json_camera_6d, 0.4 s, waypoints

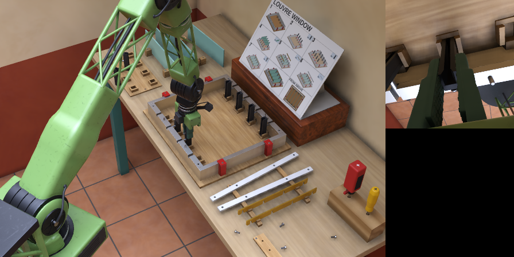R -17 29 2055, 1 72 69, 49 60 -63, 15. Base. Camera 1493, -1 -73 -69
{"arm": {"position": [-0.017, 0.029, 2.055], "rotation": [0.870, -0.346, 0.350, 0.493, 0.597, -0.633], "gripper": 0.015}, "base": [0.000, 0.000, 0.000]}

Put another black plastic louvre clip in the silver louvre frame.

{"arm": {"position": [-0.017, 0.029, 2.055], "rotation": [0.870, -0.346, 0.350, 0.493, 0.597, -0.633], "gripper": 0.030}, "base": [0.000, 0.000, 0.000]}
